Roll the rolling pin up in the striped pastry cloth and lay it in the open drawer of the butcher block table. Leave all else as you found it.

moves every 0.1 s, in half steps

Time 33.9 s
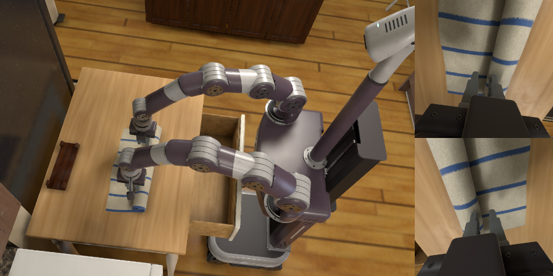C559 R465826430498600500401498511022e525732438 L460825381498600500599502489022e518730369

R496472501501500504497 L496472501501500504497
R531466497500500508500 L531466497502500509500
R565476493500500508500 L567476493502500509500
R582494493502500509500 L582492491500500508500
R576510493502500509500 L574508491500500508500
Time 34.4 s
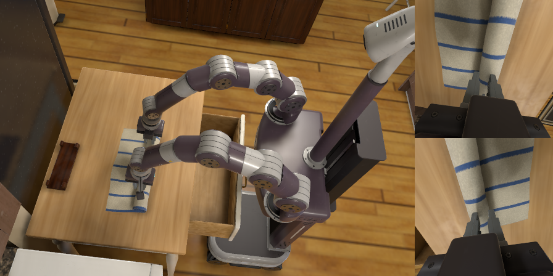C559 R475822429492600501401492511019e532719438 L470820379492600502599508489019e526717368

R544522496 L544524496
R511528498 L510528500
R485518501 L485518503
R472502504500500500500 L470502503
R464500504 L464504504500500500500
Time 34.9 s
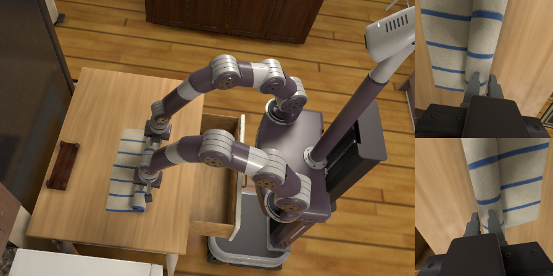C559 R478825429490599501401490511019e533719437 L472824379490599502599510489019e526718369

R458502504 L460504505
R455502506 L458506504
R453500505 L455502506
R447498506 L447500506
R437498508500500502500 L437500508
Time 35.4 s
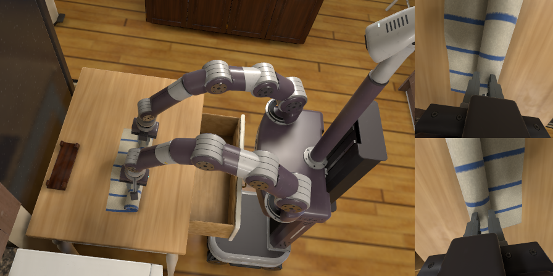C559 R465825430490600501401490511019e527728438 L460824381490599501599510489019e520726369

R432498509501500506500 L433500507501500506500
R435502507501500513500 L435506507501500513500
R441506506500500516500 L443510507502500517500
R451508507501500515500 L452508505503500515500
R470486505502500511500 L470486503
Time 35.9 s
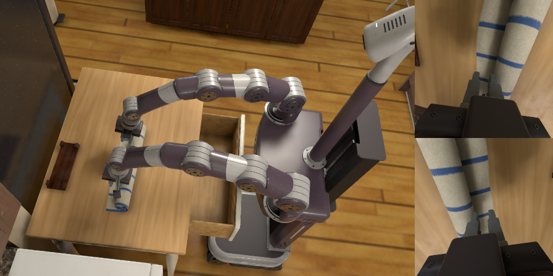C559 R448826432482598502402482510019e522740439 L443825383481598503598519489019e515738370

R489466502 L487466501501500504500
R498466500 L500470500
L504486499500500502500
hold
hold
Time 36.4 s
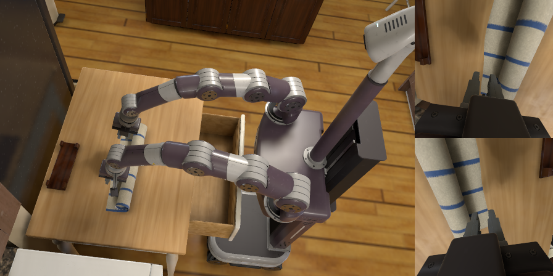C559 R446821432479598502403479510019e522738439 L441820383479598503597521489019e516736369

hold
hold
R506498499
L504498499
L504498499
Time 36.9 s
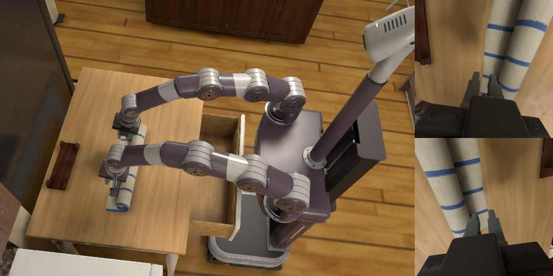C559 R447822432479598502403479510019e522738439 L441820383479598503597521489019e516736369

hold
hold
R527492498 L527494498500498502500
R552490498500500502496 L555492495500496502496
R564494497501500504500 L567494493499498504500
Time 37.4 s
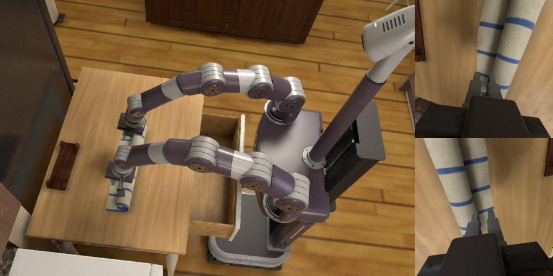C559 R453821432478598502403478510015e525731439 L448820382478598502597522491015e519729369

R565502495501500504495 L565502495500500502497
R561510496 L561510494500500502500
R554516496500500502500 L555516495500500502500
R533524498 L534522496
R511526498 L511526498
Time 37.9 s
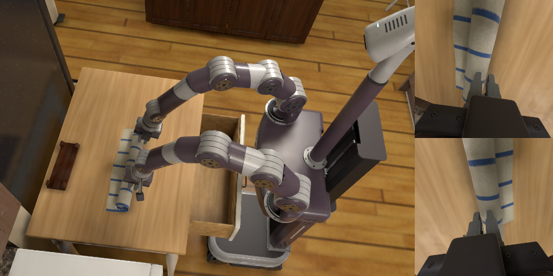C559 R466825430475597502404475510012e531722438 L461824380476597502596524490012e525720369

R492518500 L491518502
R481502502 L481504504
R474500504 L474502504
R469500503 L470502503
R467500502 L467502502
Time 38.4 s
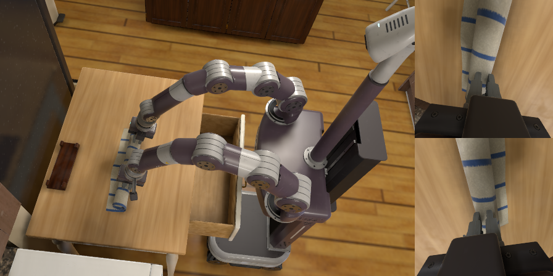C559 R459825431476597502404476510012e528726438 L454824381476597502596524490012e522725369

R466500504 L466502504
R455498506 L456500504
R443494505 L443498505
R435496507500500508500 L435498507502500509500
R435500507502500517500 L437502506502500517500
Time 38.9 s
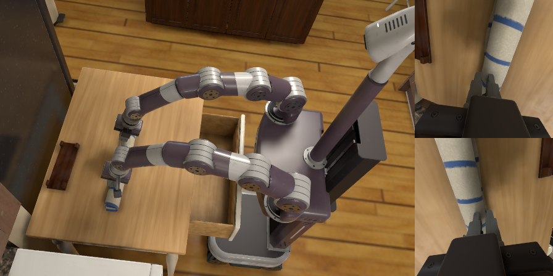C559 R445824432472596503404472510012e523737439 L440822383472596503596528491012e516735370

R443508507502500519500 L445512505502500519500
R452510505502500519500 L452514503502500517500
R470490503 L471494501502500511500
R489466502 L490472500
R500464500 L500468500
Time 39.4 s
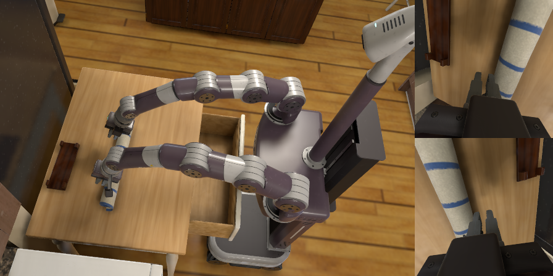C559 R436821433463593504408463510012e521742439 L431820383463593504593537491012e515740370

hold
hold
hold
hold
hold
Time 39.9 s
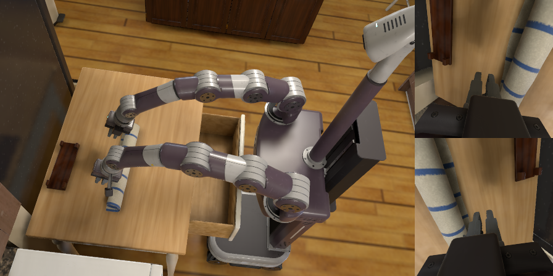C559 R436821433463593504408463510012e522741439 L431820383463593504592537491012e515739370

hold
hold
hold
hold
hold
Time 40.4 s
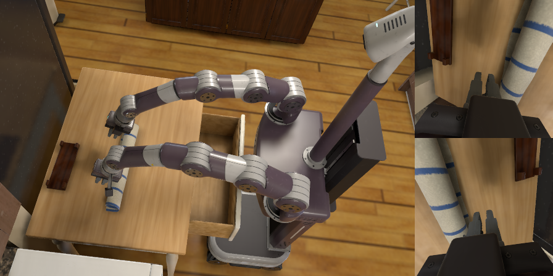C559 R436821433463593504408463510012e522741439 L431820383463593504592537491012e515739370

R529494499500500498515 L530494497500500498515
R557490495501498496529 L557488495499500496529
R572488492499498494500 L571486494499500496500
R571494494499500494514 L572492492499500494515
R569506496500500492500 L567506493500500492500
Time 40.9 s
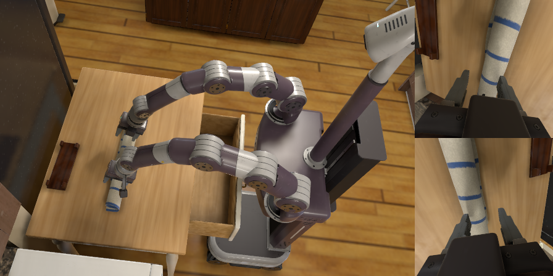C559 R451819432466594503406466509055e527728438 L446818382466594503594534491056e521726369

R567518495500500492515 L565518495498500491514
R565528495500500492500 L567528495498500491500
R563534494500500492500 L565532495500500492500
R542534498 L542532496
R510530500 L511530498
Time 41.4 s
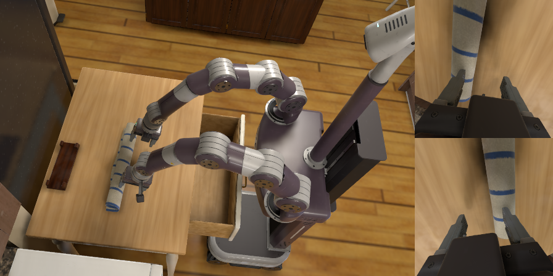C559 R464827430472596503405472509070e531723437 L459826381472596503595529491070e524722369

R481518502 L481518502
R460500503 L462502505
R449496506 L449496506
R439500506 L439500506
R435508505 L435510507
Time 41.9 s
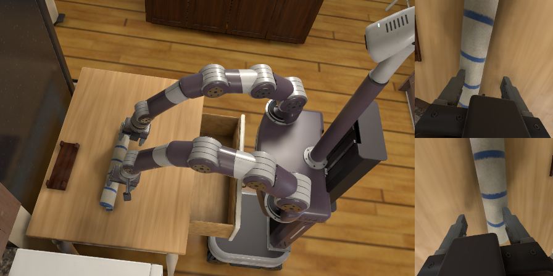C559 R451828432472596503405472509071e526732438 L446826382472596503595529491070e519730369

R439516506 L439518506
R452512505498500500500 L454514503
R467502502 L469504503
R483504502 L483506502
R494510501 L492510500
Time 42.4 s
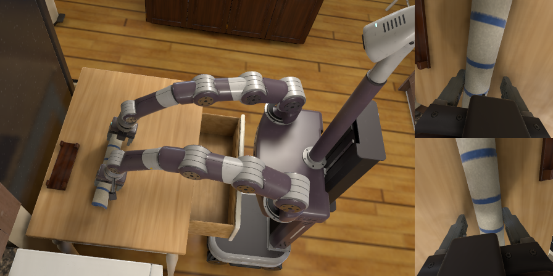C559 R441831433472596503404472509070e521746439 L436830383472596503596528491070e514744370

R498512500 L498512500
R500506500
R502502500 L502502500
hold
R504498501500500500460 L502498500500500500460
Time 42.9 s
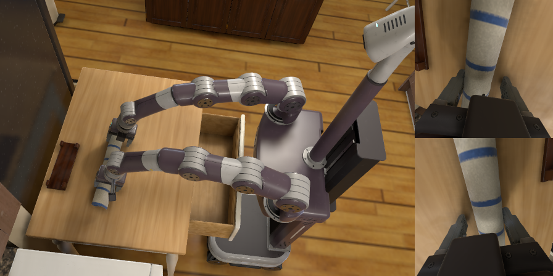C559 R440832433472596503404472509070e520749439 L435831383472596503596528491067e513746370

hold
hold
hold
R504498499 L504498499
R508486500 L508486500
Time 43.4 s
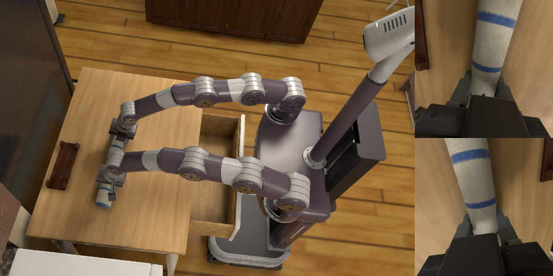C559 R440832433472596503404472509046e520749439 L435831383472596503596528490046e513746370

R515472499 L513472499
R525456498 L523454497
R535448498 L536448496
R535454498 L535454498
R529470499 L527468498
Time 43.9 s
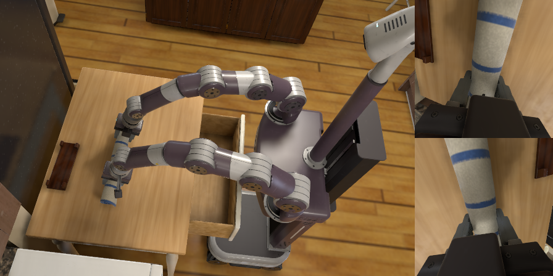C559 R447822432472596503405472509046e524735439 L442821382472596503595528490046e517733369

R515486499 L513484499
hold
hold
hold
hold
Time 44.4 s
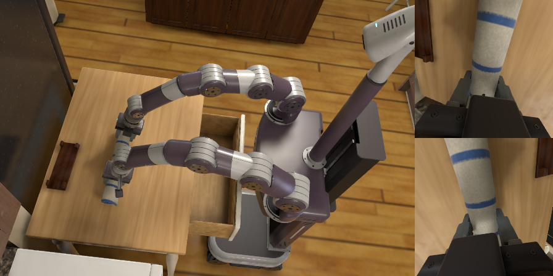C559 R448821432472596502404472510046e525732439 L443820382473596503596528490046e518730369

hold
hold
hold
R520496503500500498500 L518496500500498498500
R540496503501500494500 L540496503499498494500
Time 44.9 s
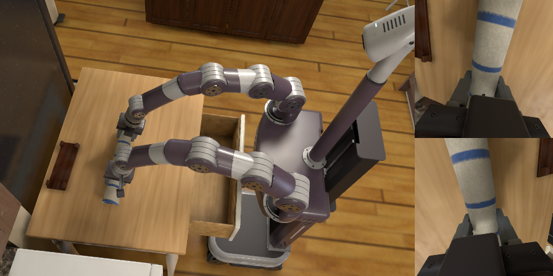C559 R450821432473596502404473510046e525731439 L445820382473596503596527490046e519729369

R567496506500500490500 L567494506498498489500
R586496508499498485500 L586494508499498485500
R602494510498498481500 L602494510498498483500
R611494510499500479500 L611494510498498481500
R615496509499500479500 L615494511499498479500
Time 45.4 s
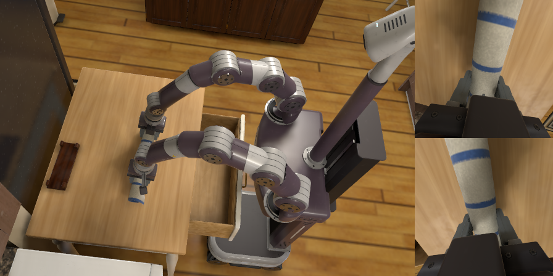C559 R475820434487599501401487510046e533718440 L470819384487599502599513490046e527718371

R615496509499498479500e518480504 L615496511499498479500e528458511
R613496508498498481500 L613496510498498481500
R613496508499498485500 L613494510498498483500
R615496509500498490500 L615494511
R613494508 L615494511
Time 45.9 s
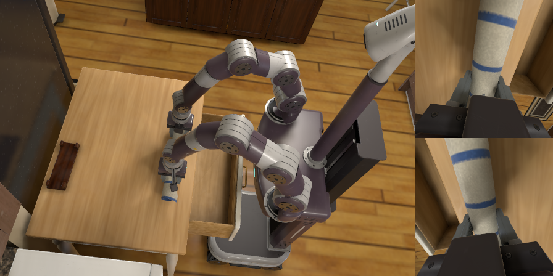C559 R505820437499600500401499510046e545707442 L499819387499600500599501490046e537706373

R613494508 L613494510
R613496508 L613494510501498496500
R611498508 L612496512
R609502509 L610502512
R601524508 L602522510
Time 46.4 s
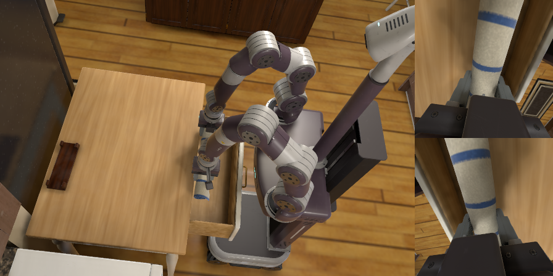C559 R534820439499600500401499510046e559698443 L529819389499600500599501490046e551698376

R589550507 L590548509
R557578503e431550486 L558578506e497520520
R524598502e404578481 L526598502e454580545
R504610499e410602483 L506608499500498500500e432594554
R498610500 L500608500
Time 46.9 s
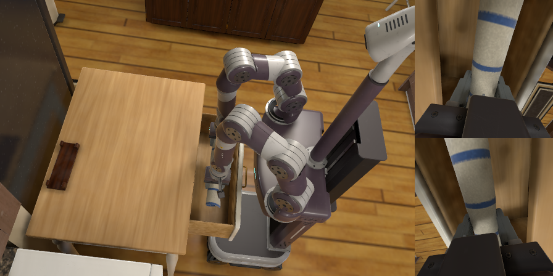C559 R544844440501600500400501510046e544714440 L539843390500600500600499490046e544714387

R502610500 L502608500
R502608500 L504606499
R502606500 L505602497
R500602500 L503598497
R500586500 L503584497
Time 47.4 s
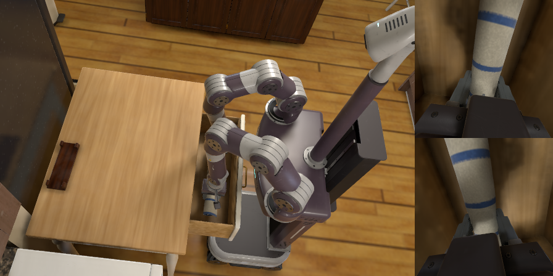C559 R544873440501600500400501509046e532744438 L539872391500600500600500490046e534743394

R502568500 L505564497
R508548500 L509544496
R515534499 L515530495
R516526500 L519524496
R515522499 L517520496
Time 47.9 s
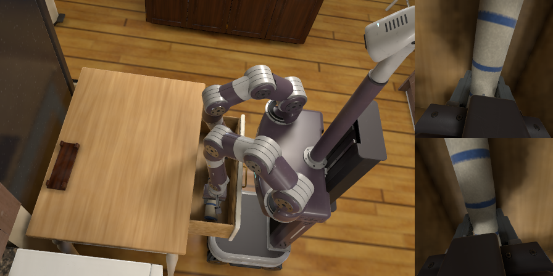C559 R547883440500600500400500509046e531757437 L541883390499600500600501491046e534757396

R508514500 L511510496
hold
hold
hold
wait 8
R506510499500500498500
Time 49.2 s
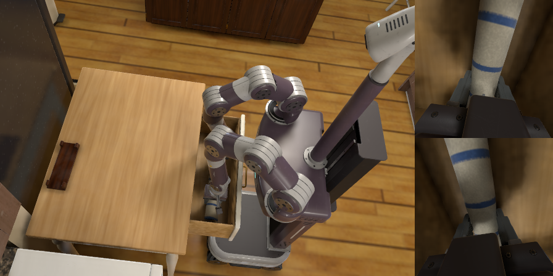C559 R547883440499600500400499509046e531758437 L542883390499600501600501491046e534758396

hold
hold
R504510501
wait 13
R504510501500500498518 L507504496499500498518
hold
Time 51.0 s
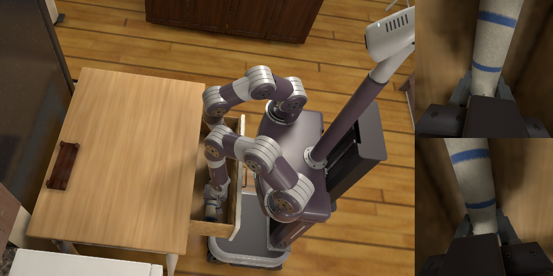C559 R547883440500600500400500509053e531758437 L542883390499600500600501491052e534758396

R502508500 L505502497
R500496498 L500494500
R500490498 L502488500
R500480498 L502478499
R500456500 L502454500
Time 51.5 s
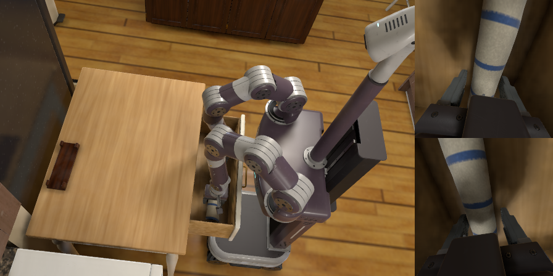C559 R547882440500600500400500509064e531757437 L542882390500600500600500491064e535756396

R500430500 L500428502
R496406499 L494406501
R492392500 L490394500
R492388500 L494388501
R498388500 L498386500
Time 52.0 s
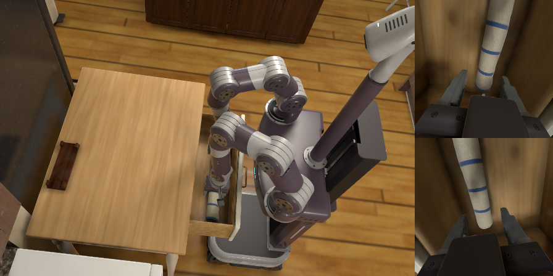C559 R546857440500600500400500509064e536731438 L541857390499600500600501491064e538730392

R500386500 L500386500
R502386500 L502388500
R502396499 L502396500
R500410498 L502410500
R500434500 L500434500
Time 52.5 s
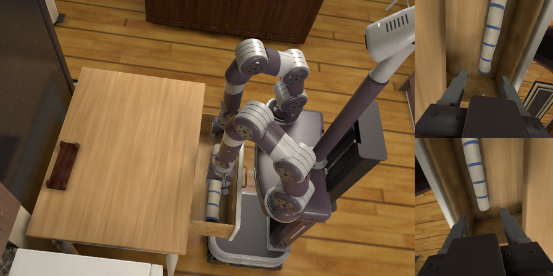C559 R546829440500600500400500509064e553702441 L541828390499600501600501491064e551703383

R500458500e537464509 L500458500
R500480500500500500500e524484504 L500480500
Re508494502
hold
hold
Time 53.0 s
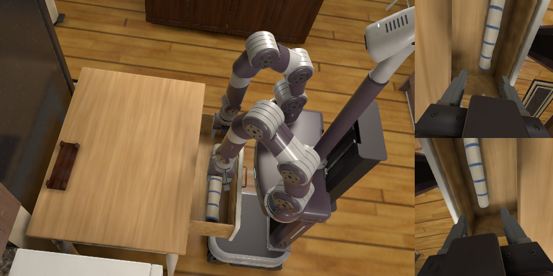C559 R546824440500600500400500509064e558698442 L541823390500600500600500491064e555699381

hold
hold
R500500498
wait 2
R500500500
hold
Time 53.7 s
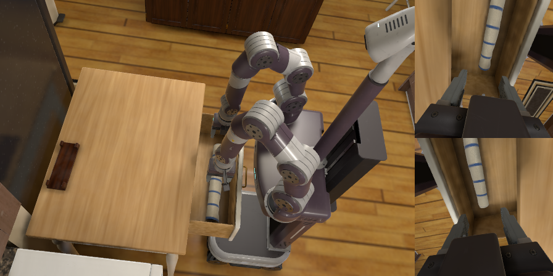C559 R545824440500600500400500509064e558698442 L541823390500600500600500491064e555699381

hold
hold
R502498499
hold
hold
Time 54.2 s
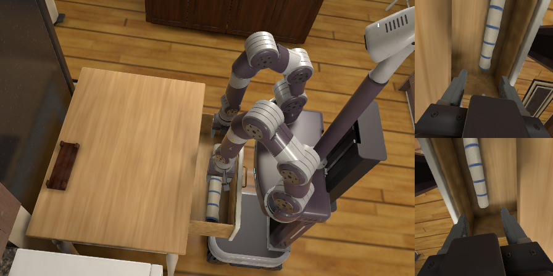C559 R545824440500600500400500509064e558698442 L541823390500600500600500491064e555699381

hold
hold
hold
hold
hold
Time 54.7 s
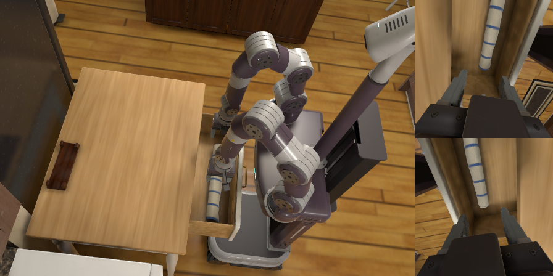C559 R545824440500600500400500509064e558698442 L541823390500600500600500491064e555699381

done
